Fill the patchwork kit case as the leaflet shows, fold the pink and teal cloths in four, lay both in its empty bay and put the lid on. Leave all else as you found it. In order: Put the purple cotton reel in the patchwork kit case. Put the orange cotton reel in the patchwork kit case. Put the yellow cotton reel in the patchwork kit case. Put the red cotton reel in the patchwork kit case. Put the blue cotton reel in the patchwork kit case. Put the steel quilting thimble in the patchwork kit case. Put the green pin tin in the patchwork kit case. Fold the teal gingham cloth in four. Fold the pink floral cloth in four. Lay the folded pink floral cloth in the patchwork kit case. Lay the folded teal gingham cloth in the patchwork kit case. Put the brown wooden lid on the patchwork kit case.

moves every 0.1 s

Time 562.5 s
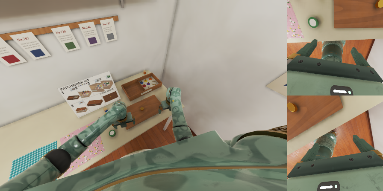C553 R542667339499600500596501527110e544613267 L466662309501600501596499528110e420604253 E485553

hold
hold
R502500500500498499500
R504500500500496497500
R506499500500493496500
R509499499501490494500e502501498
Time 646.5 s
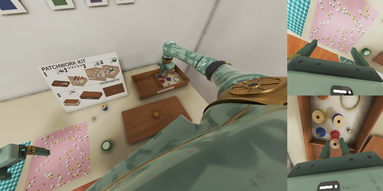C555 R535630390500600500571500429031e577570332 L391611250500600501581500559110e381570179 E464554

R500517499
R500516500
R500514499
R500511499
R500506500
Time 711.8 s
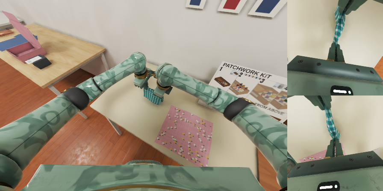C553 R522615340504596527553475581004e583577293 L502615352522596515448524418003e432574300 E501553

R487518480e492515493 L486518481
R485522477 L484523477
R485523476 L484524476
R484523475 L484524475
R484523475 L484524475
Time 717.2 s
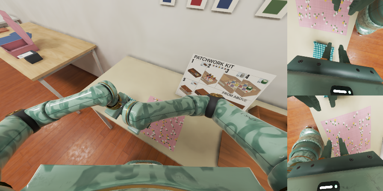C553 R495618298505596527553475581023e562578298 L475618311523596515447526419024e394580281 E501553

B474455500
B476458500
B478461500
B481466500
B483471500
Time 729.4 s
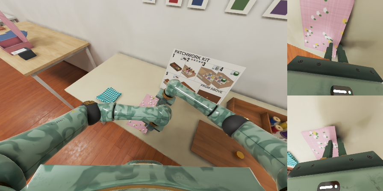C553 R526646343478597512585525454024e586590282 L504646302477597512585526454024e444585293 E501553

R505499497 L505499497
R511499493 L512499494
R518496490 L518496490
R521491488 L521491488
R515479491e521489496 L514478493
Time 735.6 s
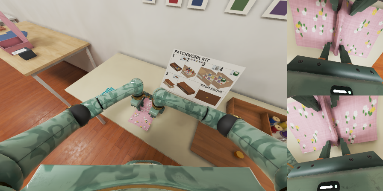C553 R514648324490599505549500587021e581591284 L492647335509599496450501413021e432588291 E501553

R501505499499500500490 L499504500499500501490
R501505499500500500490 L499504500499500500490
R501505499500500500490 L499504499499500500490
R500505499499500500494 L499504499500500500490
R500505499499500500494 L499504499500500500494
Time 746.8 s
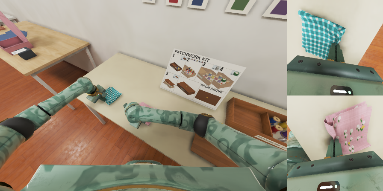C553 R494648313512597523546474585002e558594285 L425647352514597522447526419002e389582274 E501553

L500500500500500500540
L500500500500500500540
L500500500500500500540
L498504497499500501519
hold
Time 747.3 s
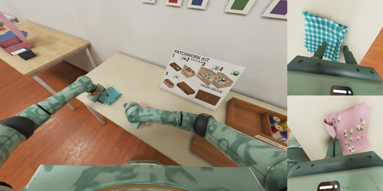C553 R494648313512597523546474585002e558594285 L425646353514596523447527419054e389581274 E501553

hold
L497505496
L497503496
L497501497
L499502500
L501503502
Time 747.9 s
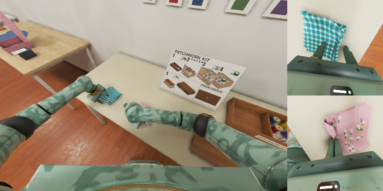C553 R494648313513596523546474585002e558594285 L425646352514597521447526419056e389581275 E501553

L501506503500500500500
L501509503
hold
hold
L501509503501500499460
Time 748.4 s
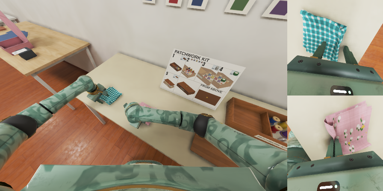C553 R494648313512596523546474585002e558594286 L425646353513597520447524419057e390581276 E501553

L501509503502501499460
L502508504503501499460
L502505503502500499482
hold
hold
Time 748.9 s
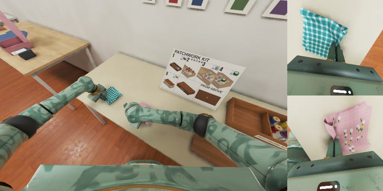C553 R494648313512597523546474585002e558594285 L425647353514597522447526419005e390582276 E501553

L500504500500501500500
hold
hold
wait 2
R501497502 L501500500
R501491503499499500500 L502494501
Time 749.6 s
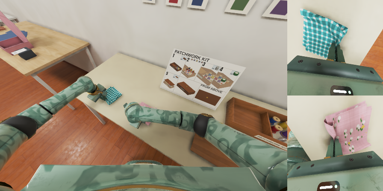C553 R494647313512597523546474585002e558594286 L426646354514596522447526420004e390582275 E501553

R502482505 L504486504499499501500
R504475507498499501500 L505479506498499501500
R506469510497500502500 L507469510496500502500
R508466513495500502500 L509465512495500503500
R508464515494500502500 L510462514495500504500
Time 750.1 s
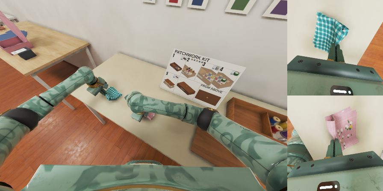C553 R497634317510598518546479586002e561588290 L429634357512598517447521418002e392577282 E501553

R508464515494500502500 L509462514495500504500
R508463513495501503500 L508461513495500504500
R508461512494501503500 L508461512494500503500
R507458512494500503500 L509458512494500504500
R506456512493500503500e506468517 L508455511494500504500
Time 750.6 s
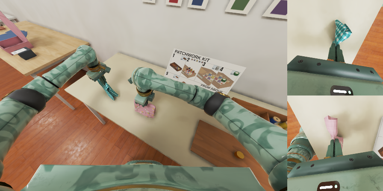C553 R501611325504600507547492588002e566571301 L433611365504600506445508417002e402562296 E501553

R505459510494500503500e505470514 L506458509495500504500
R504465507495500502500e504473511 L504464507495500503500
R503474504496500502500e503480507 L503474504496500502500
R502484503 L502484502498499502500
R501493501 L501493501
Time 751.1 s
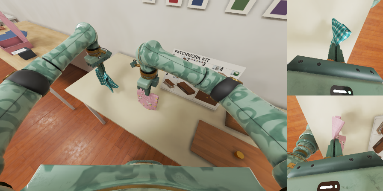C553 R502597328500600500547500588002e567563305 L435597368500600500445500416002e407554301 E501553

hold
hold
L500499499
hold
hold
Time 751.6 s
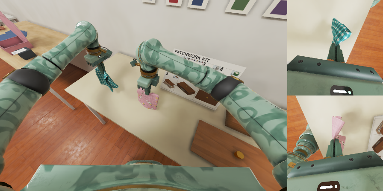C553 R502597328500600500547500588002e568562305 L435597368499600500446500416002e408554302 E501553

hold
hold
hold
hold
hold
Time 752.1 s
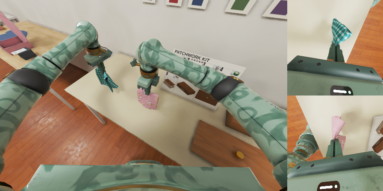C553 R502597328500600500547500588002e568562305 L435597368500600500446500416002e408554302 E501553

hold
R506499499500502500500
R513500498500504499500
R525500496500507499500
R537499495500509498500
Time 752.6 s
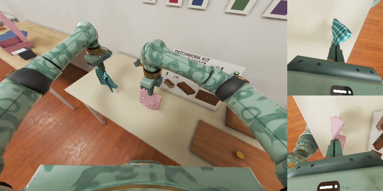C553 R508597327501600500552499586002e573561304 L435597368500600500446500416002e408554302 E501553

R546499494500512498500e541496490
R551499493500514498500e544496486
R554500493500515497500e546494482
R555499493500515497500e544491480
R555499492500515497500e543492477
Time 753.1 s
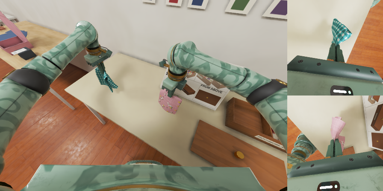C553 R534597325505600501571496571002e596558297 L435597368500600500446500416002e408554302 E501553

R555499492500515497500e541492474
R555499493500515497500e538492472
R555499493500515497500e536492469
R554500492500515497500e533492468
R554499493501515497500e530492467
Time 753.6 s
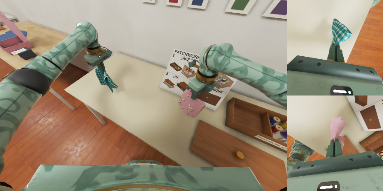C553 R563597321510600499587492549002e616554281 L435597368500600500446500416002e408554302 E501553

R554500492501514496500
R554499493500514497500
R554499493500515497500
R555499492501515497500
R554499492501515497500
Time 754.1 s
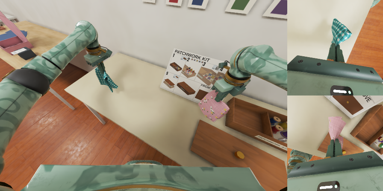C553 R591596318514599498596487525002e629549263 L435596368500600500446500416002e408554302 E501553

R553500492501515497500
R554500493501515497500
R554499492500514497500
R554499492500514497500
R554499492501515496500
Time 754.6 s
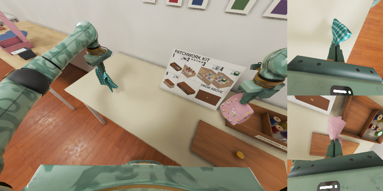C553 R619596314517598494598482499002e634543250 L435596368500600500446500416002e408554302 E501553

R554499492501515496500
R553499492501514497500
R553499492501514497500
R553499492501515496500
R554499492501515496500
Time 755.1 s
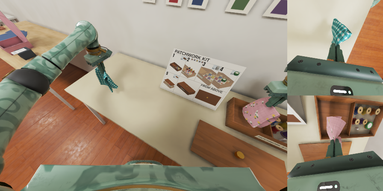C553 R648596310521597490593477472002e636540244 L435596368500600500446500416002e408554302 E501553

R552499493501514497500
R548499493501513497500
R541499494501511497500
R530499496500508497500
R518499499500505498500
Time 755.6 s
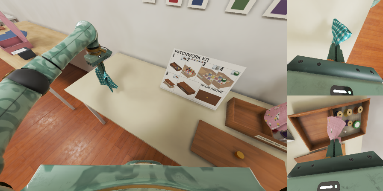C553 R671596307522597486584474453002e635542246 L435596368499600500446500416002e407554302 E501553

R508499500
hold
hold
hold
hold
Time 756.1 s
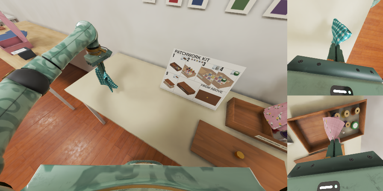C553 R673596307523596486583474451002e635542247 L435596368499600500446500416002e408554302 E501553

hold
hold
hold
hold
hold
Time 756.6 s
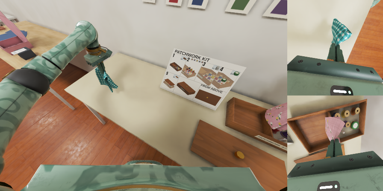C553 R673596307523596486583474451002e635542247 L435596368499600500446500416002e408554302 E501553

hold
hold
hold
hold
hold
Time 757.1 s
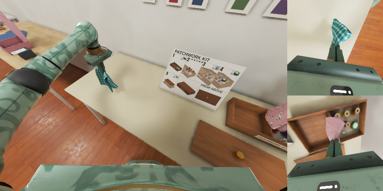C553 R673596307523596486583474451002e635542247 L435596368499600500446500416002e408554302 E501553

hold
hold
hold
hold
R500505499
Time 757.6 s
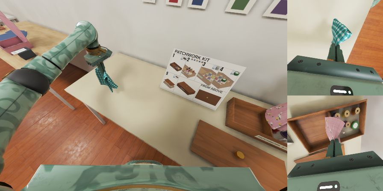C553 R673596307523596486583474451002e635542247 L435596368499600500446500416002e408554302 E501553

R501513499
R501524498501501500500
R501532498
R499536499
R496535501500500500500
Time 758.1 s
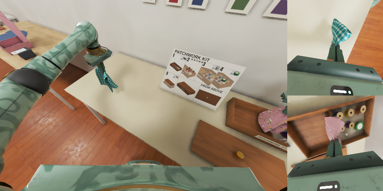C553 R673609307522597486583474450002e634545248 L435596368500600500446500416002e408554302 E501553

R490531506
R484527509
R480526511
R480525512
R480525512
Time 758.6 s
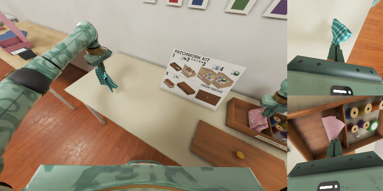C553 R666624311522596486583474450002e632552253 L435596368499600500446500416002e408554302 E501553

R480525511
R480525511
R481525511
R481525511
R481524511
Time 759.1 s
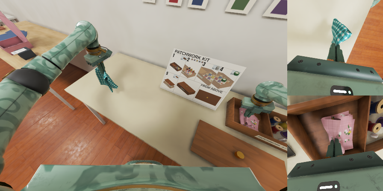C553 R655638317522596486583474450002e628560259 L435596368499600500446500416002e408554302 E501553

R485519509
R490512506
R495506503
hold
hold
